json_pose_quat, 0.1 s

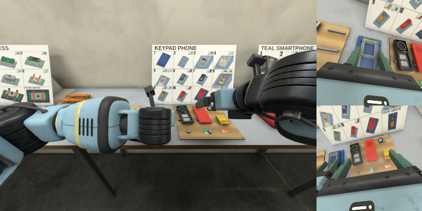R 551 -194 114, 75 0 -67, 0 -100 0, 110. L 594 5 33, 82 -1 -58, -1 -100 0, 51. Base. Head 0 35. Camera 263 0 316, 82 0 -58, 0 -100 0
{"right": {"position": [0.551, -0.194, 0.114], "rotation": [0.000, -0.912, 0.000, -0.409], "gripper": 0.110}, "left": {"position": [0.594, 0.005, 0.033], "rotation": [0.002, 0.888, -0.004, 0.459], "gripper": 0.051}, "base": [0.000, 0.000, 0.000], "head": [0.001, 0.615]}

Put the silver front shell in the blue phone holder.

{"left": {"position": [0.594, 0.005, 0.030], "gripper": 0.049}, "head": [-0.001, 0.616]}
